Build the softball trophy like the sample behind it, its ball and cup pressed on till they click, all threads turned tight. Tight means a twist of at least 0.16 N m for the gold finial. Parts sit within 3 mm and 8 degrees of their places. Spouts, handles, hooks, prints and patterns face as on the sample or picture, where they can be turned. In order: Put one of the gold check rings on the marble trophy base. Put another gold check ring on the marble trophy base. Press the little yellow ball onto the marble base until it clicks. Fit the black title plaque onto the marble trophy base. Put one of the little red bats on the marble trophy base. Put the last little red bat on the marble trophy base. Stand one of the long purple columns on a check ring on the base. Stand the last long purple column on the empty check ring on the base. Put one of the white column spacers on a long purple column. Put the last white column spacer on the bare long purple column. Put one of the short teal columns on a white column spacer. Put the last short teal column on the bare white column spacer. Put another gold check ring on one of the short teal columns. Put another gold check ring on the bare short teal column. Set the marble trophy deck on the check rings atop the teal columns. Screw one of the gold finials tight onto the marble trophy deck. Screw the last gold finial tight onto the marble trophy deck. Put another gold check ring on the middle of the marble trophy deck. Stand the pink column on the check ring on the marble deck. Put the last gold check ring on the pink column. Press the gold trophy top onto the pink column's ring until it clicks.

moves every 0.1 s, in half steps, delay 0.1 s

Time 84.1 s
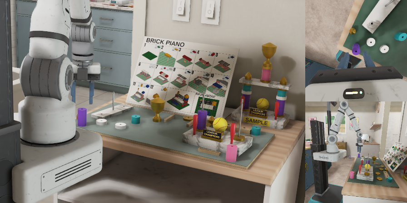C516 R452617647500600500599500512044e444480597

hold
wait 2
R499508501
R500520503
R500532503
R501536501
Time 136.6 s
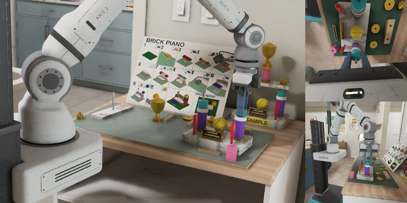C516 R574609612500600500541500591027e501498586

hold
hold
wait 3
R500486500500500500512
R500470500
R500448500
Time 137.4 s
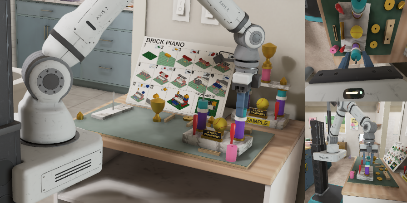C516 R574609612500600500541500591039e501498586

R500434500
R502436504500498500500
R505450510500494500500
R512470525500486500500
R521486539500478500500
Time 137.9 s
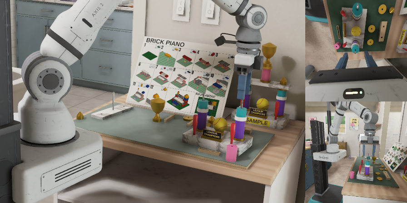C516 R574595613500600500539500592051e496494584

R524504547500470500500
R525518546500464500500
R522530543500462500500
R521536539500460500500
R518542533500460500500
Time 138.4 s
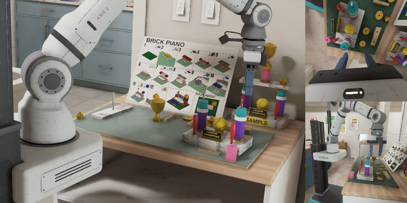C516 R580596623500600500514500599051e501500590

R515546528501460499500
R512552522501462499500
R509554517500462500500
R507560513499462499500
R506566508500466497500
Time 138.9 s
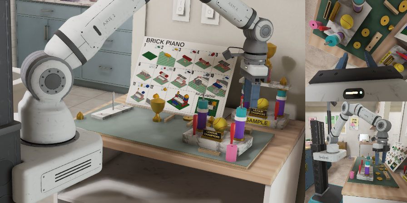C516 R584609630499600500479500598051e508508595

R503572506501478499500
R501570501500490500500
R500556500
R500536500
R500514500
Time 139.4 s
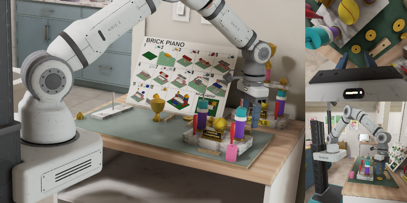C516 R585625631500600500463500593051e513516598

hold
hold
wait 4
R499510499
R499522499
R499536499
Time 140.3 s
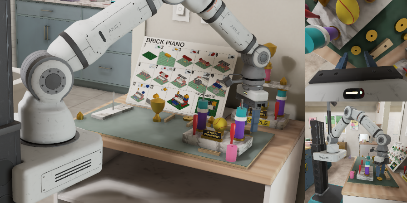C516 R585628631500600500463500593051e514517599

R500538500
R500532500
R500520500
R500508500
R500502500
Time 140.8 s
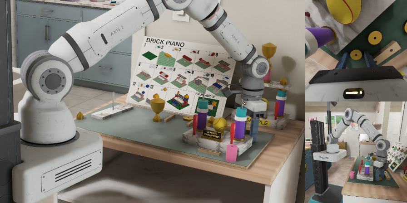C516 R584636631500600500463500593051e516521600

hold
hold
R500500500500500500480
hold
hold
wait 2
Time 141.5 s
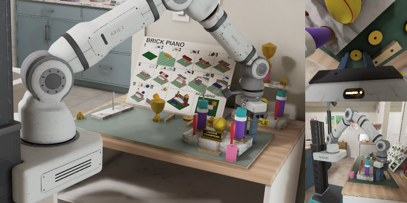C516 R584636631500600500463500593037e516521600

hold
R500500500500500500494
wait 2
R500486500
R499470499
R490442499
R480422498
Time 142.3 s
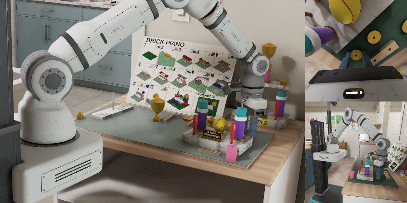C516 R584632631500600500463500593036e516519599

R469406498
R456402497
R445402497
R435406496
R431412495
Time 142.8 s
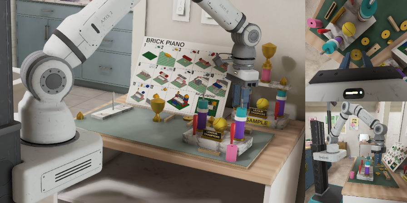C516 R574609631501600500463500593036e504504596

R425418495
R425428495500502503500
R428440495
R440462496
R452482499
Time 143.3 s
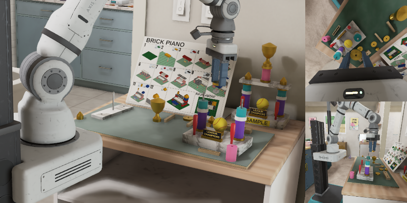C516 R556591630500600500464500593036e486489589

R470500499500500500500
R486510500
R496510499
hold
hold
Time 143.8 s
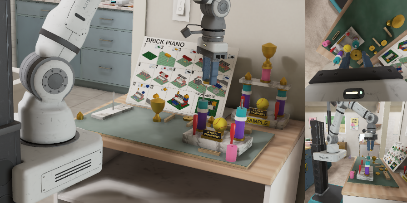C516 R551591630500600500464500593036e481486588

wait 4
R490506496
R481512493
R479518494
R486522495
R494524497
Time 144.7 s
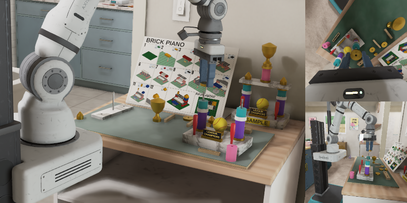C516 R548593629500600500464500593036e479485588

R499520499
R500518500
R499520499
R500528500
R500534500
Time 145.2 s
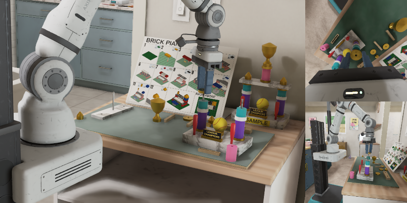C516 R547599628500600500464500593036e481486589

R500530500
R500520500
R500510500
hold
hold
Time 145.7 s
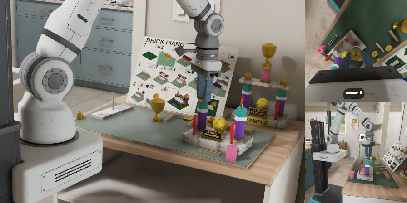C516 R547605628500600500464500593036e484488590

R500500500500500500511
hold
hold
hold
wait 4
R500486500500500500504
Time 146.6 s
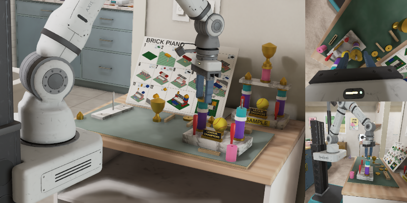C516 R547605628500600500464500593047e484488590

R500472500
R500456500
R501450501
R510462507500498500500
R520482511500492500500
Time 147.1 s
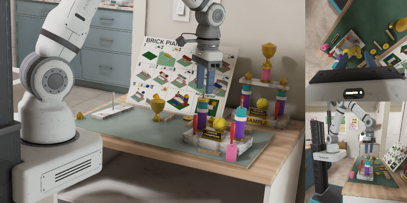C516 R547596629500600500464500593051e481486588

R534508519500482500500
R543524524500472500500
R545536526500466500500
R542540523500462500500
R539544520500460500500
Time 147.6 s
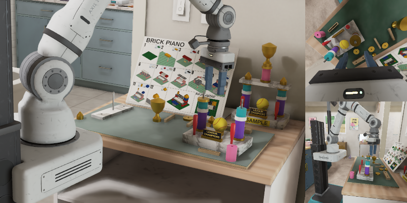C516 R557600634500600500445500584051e487491592

R534548519500460500500
R533550517501462499500
R529552516500462497500
R524554512500460497500
R522556512500460500500
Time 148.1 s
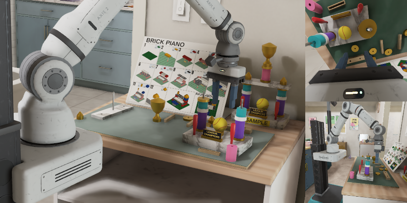C516 R565613638500600500420500560051e498500598

R516558509500466500500
R513556507500474500500
R507546504501484499500
R504532501501492499500
R500516500
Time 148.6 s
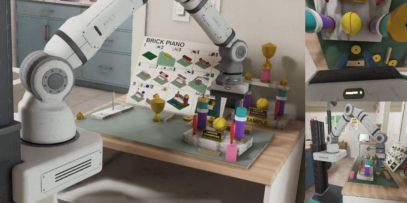C516 R568626640500600500408500540051e505509602

hold
hold
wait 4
R500510500
R500522500
R500534500
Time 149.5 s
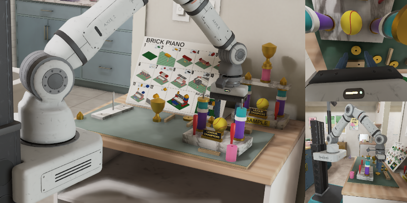C516 R568628640500600500408500539051e506510603

R500536500
R499532499
R500522500
R500510500
hold
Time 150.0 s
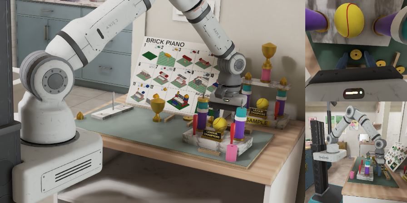C516 R568636640500600500408500539051e508514605

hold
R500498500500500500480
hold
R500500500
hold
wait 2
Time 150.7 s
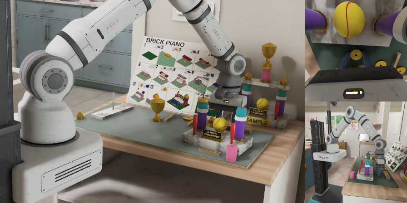C516 R568636640500600500408500539035e509514605

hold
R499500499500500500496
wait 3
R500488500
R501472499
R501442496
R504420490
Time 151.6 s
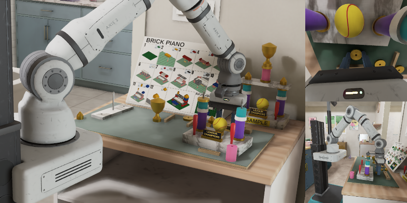C516 R568634640500600500408500539034e508513604

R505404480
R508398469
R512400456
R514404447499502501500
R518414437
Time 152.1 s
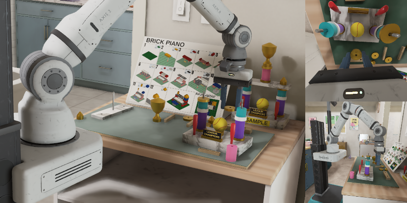C516 R570611634500600501408500539035e500501596

R521422432
R519438433
R515454443
R510472460
R508484474
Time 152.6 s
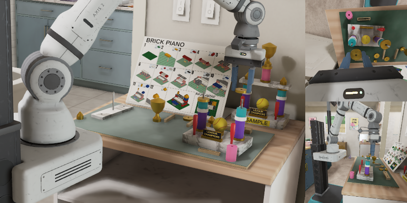C516 R574593618500600500408500540034e496494586

R504494487
R501498496
hold
hold
hold
hold
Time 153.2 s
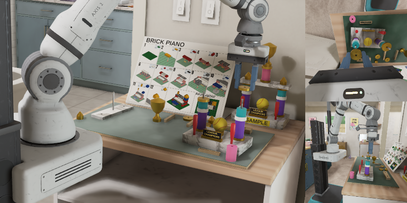C516 R575591615500600500408500540034e495493585

hold
R497506492
R492514485
R492520485
R495524490
R498524496
R499520499
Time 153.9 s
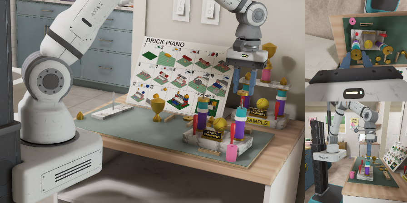C516 R574595612500600500409500540034e496493584

R500518500
R500520500
R500528500
R500534500
R500530500
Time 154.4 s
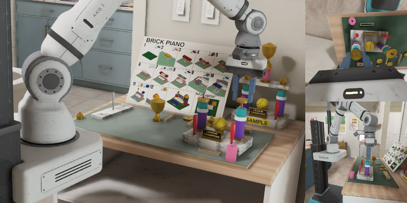C516 R574600612499600500408500540034e498495585

R500520500
R500508500
hold
hold
R500500500500500500513
hold
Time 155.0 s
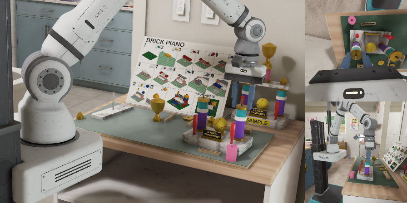C516 R574605612500600500408500540034e499496585

hold
hold
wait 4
R499486499500500500518
R499470499
R499452501
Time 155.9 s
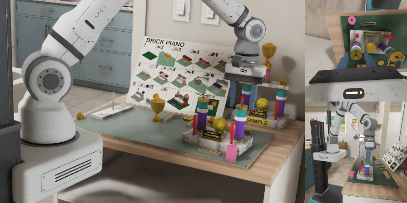C516 R574604612500600500408500540047e499496585

R494446503
R481450515
R460462528
R433474547500502500500
R413484560500504500500
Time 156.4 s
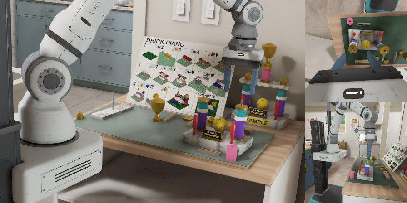C516 R570593615500600500408500540065e492491584

R401492566500506500500
R400498568500506500500
R401502569501506501500
R400506571501506501500
R400510571501506501500
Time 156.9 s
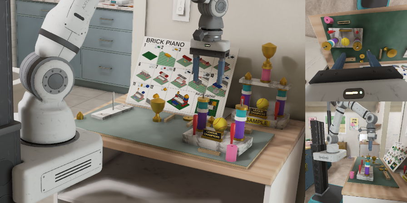C516 R547591631501600500410501544065e478485588

R401512569501506501500
R401514569501506501500
R401516569501508501500
R401518569499508501500
R401520569500506503500
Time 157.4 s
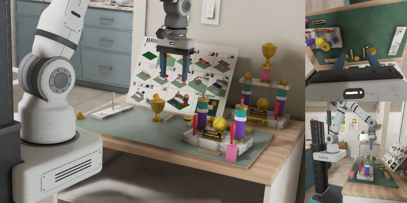C516 R522594649501600500413500549065e468482593

R403524568501506501500
R403526568501506501500
R403528568501506501500
R404530569501506501500
R406536565501506501500
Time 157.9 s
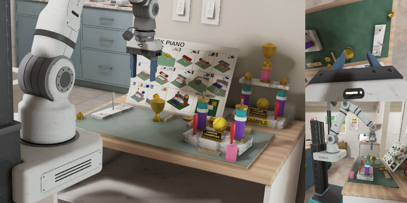C516 R497600667500600500416500554065e461484602

R410540563500506500500
R422544553
R440544543
R464538526501500501500
R483528512
